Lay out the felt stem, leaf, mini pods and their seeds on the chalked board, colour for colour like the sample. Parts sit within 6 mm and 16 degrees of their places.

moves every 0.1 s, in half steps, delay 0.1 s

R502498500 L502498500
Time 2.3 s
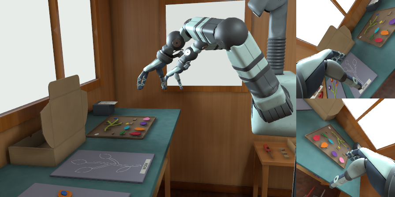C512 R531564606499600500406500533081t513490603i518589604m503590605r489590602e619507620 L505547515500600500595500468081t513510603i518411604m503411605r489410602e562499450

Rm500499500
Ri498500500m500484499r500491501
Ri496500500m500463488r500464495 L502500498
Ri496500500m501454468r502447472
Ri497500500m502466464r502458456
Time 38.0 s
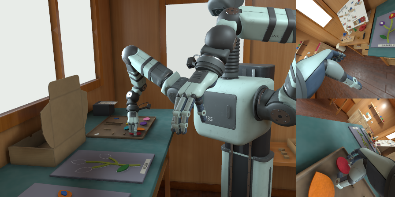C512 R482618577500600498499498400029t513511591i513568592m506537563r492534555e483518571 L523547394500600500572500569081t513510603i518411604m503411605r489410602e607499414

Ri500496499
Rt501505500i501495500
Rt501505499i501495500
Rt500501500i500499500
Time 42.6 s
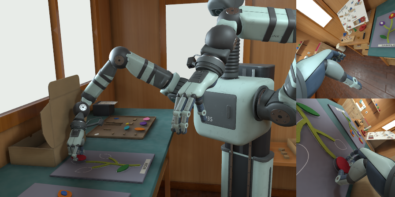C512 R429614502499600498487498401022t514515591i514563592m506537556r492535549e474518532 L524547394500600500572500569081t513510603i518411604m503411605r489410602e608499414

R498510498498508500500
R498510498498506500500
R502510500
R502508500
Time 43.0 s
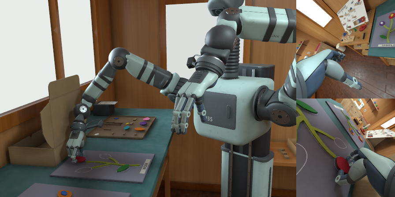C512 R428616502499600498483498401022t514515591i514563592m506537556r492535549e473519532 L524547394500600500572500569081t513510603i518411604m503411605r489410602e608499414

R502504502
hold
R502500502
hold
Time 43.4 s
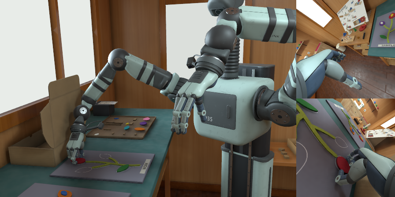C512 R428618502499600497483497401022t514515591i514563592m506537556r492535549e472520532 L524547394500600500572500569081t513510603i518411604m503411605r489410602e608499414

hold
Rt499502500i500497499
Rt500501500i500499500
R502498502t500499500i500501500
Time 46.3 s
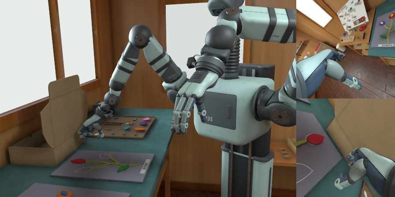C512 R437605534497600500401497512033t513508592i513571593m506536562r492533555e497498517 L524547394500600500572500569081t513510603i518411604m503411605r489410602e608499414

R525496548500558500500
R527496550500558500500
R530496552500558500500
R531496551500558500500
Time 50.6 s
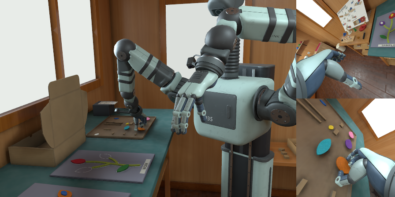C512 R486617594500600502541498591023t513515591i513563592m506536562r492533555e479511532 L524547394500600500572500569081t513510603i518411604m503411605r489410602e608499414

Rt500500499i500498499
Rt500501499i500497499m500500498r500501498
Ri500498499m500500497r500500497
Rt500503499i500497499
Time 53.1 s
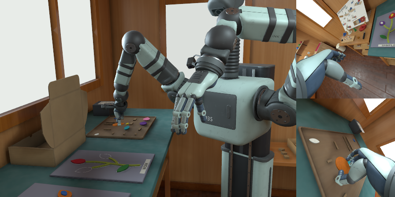C512 R458606583499600502474498597022t513515591i514562591m506536556r492535550e489503521 L523547394500600500572500569081t513510603i518411604m503411605r489410602e608499414

R455494453500446500500
R461496450500446500500
R466496447500446500500
R470498444498444500500
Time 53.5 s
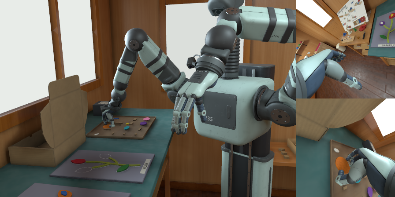C512 R447605571498600501434498575022t513515591i514562591m506536556r492535550e492500522 L524547394500600500572500569081t513510603i518411604m503411605r489410602e608499414

R475498441498444500500
R481498440500446502500
R487500437500446502500
R492500434500444500500
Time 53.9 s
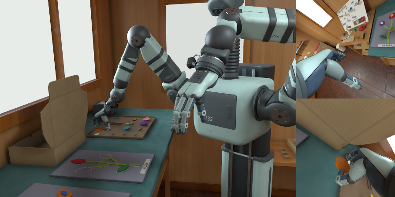C512 R441604557497600501409497541022t513515591i514562591m506536556r492535550e494497526 L524547394500600500572500569081t513510603i518411604m503411605r489410602e608499414

R498502433500444500500
R504502430500444500500t500503499i500495499r500501499
R509504427500446500500
R515506426500446500500
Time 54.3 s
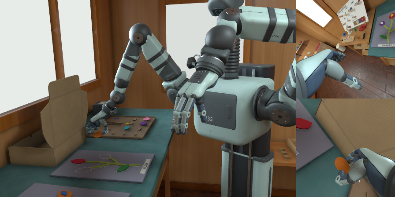C512 R441605542497600500400497500022t513515591i514562592m506536556r492535550e495496531 L524547394500600500572500569081t513510603i518411604m503411605r489410602e608499414

R521506425500444500500
R529510424500444500500
R535514425500446500500
R537520433500448500500
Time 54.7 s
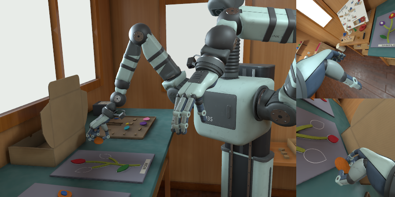C512 R445607527497600500407497464022t513515591i514562592m506536556r492536549e494496534 L524547394500600500572500569081t513510603i518411604m503411605r489410602e608499414

R535524445500454498500
R526526463500464498500
R515524479498474500500
R509514492498486500500
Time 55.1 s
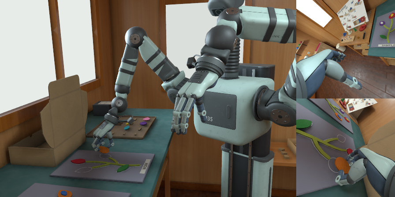C512 R452612515498600499424498435022t513515591i514562592m506536556r492536549e490500536 L524547394500600500572500569081t513510603i518411604m503411605r489410602e608499414

hold
hold
hold
R501504504500502502500
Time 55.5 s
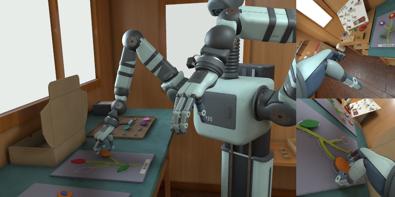C512 R453614514498600499429498430022t513515591i514562592m506536556r492536549e487501538 L524547394500600500572500569081t513510603i518411604m503411605r489410602e608499414

R499510506
R501512504502502500500
R500510502
R502508502
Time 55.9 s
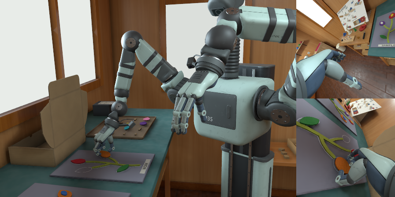C512 R452616514498600499428498431022t513515591i514562592m506536556r492536549e486503537 L523547394500600500572500569081t513510603i518411604m503411605r489410602e608499414

hold
R502502502
R502500500
hold
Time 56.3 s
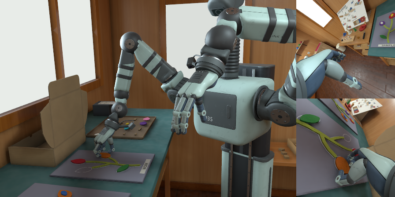C512 R452618514498600500428498431022t513515591i514562592m506536556r492536549e485504538 L524547394500600500572500569081t513510603i518411604m503411605r489410602e608499414

hold
Rt500502499i500497499
Rt500501500i500499500
Rt500499500i500501500
hold
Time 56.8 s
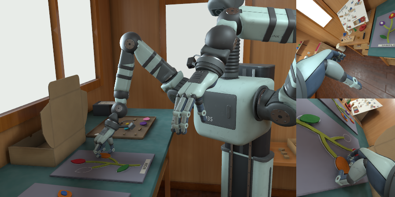C512 R452617514498600500428498431022t513515591i514562592m506536556r492536549e485504537 L524547394500600500572500569081t513510603i518411604m503411605r489410602e608499414

Rt500498500i500502500
Rt499496500i499504500m500500503r500499502
Rt499494502i499507501m500500504r500499504
Rt499495501m500500505r500499504
Rt500497500r500499504
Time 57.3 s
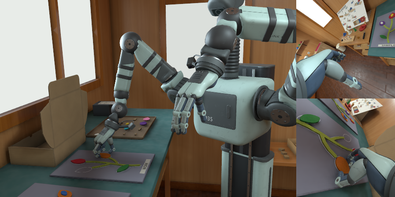C512 R452617514498600500428498431030t512510592i513568592m506536559r492534552e485504537 L524547394500600500572500569081t513510603i518411604m503411605r489410602e608499414

hold
R502498502
R501488504m500500501
R497478509498502500500
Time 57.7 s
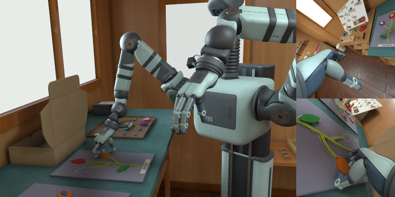C512 R452617514498600500428498431033t513508591i513570593m506536562r492534555e486503538 L523547394500600500572500569081t513510603i518411604m503411605r489410602e608499414

R491472520498504500500
R484470535500508502500
R475470551500516502500e518486501
R469474566500524500500e510492488
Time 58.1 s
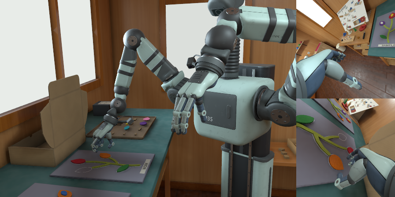C512 R450612519497600499425497433033t513508591i513570593m506536562r492534555e489500540 L524547394500600500572500569081t513510603i518411604m503411605r489410602e608499414

R468476583500532500500e505496493
R472480594500542500500e498500488
R479484599500548500500e498502490
R485488598500554502500
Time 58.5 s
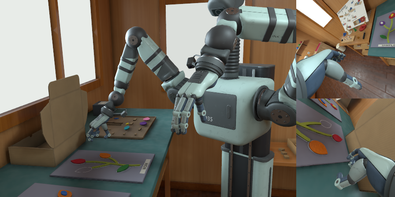C512 R442607539497600499410497457033t513508591i513570593m506536562r492534555e490499538 L523547394500600500572500569081t513510603i518411604m503411605r489410602e608499414

R494490592500556502500
R501492583500556500500
R506494578500556500500
R509496574502556500500
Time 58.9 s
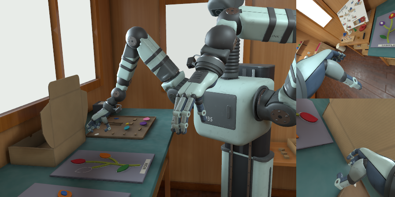C512 R440605559497600500400497499033t513508591i513570593m506536562r492534555e491499538 L524547394500600500572500569081t513510603i518411604m503411605r489410602e608499414

R514496567502554500500
R517496562500556502500
R521496559500556502500
R525496559500556500500
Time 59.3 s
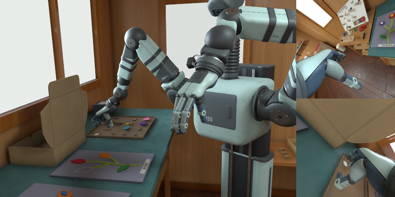C512 R443604573497600501408497540033t513508591i513570593m506536562r492534555e489500532 L523547394500600500572500569081t513510603i518411604m503411605r489410602e607499414

R526498554500556500500
R526498552500556502500
R527498548500556502500
R530498545500556500500
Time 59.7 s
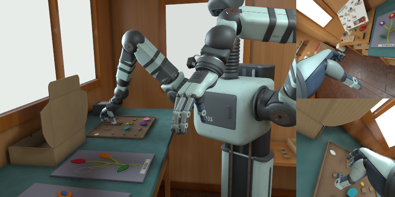C512 R448604585497600502433497574033t513508591i513570593m506536562r492534555e487504527 L523547394500600500572500569081t513510603i518411604m503411605r489410602e608499414

R532498543500556500500
R534500543500556500500
R534502541500556500500
R535500538500556500500
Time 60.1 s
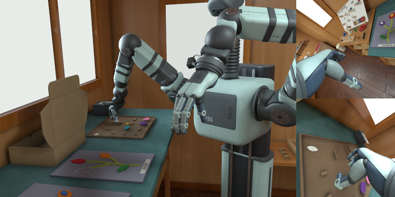C512 R455604595499600503470497595033t513508591i513570593m506536562r492534555e483507526 L524547394500600500572500569081t513510603i518411604m503411605r489410602e608499414

R537500534500556500500
R537502534500556500500
R536502532500554500500
R538502530500554500500
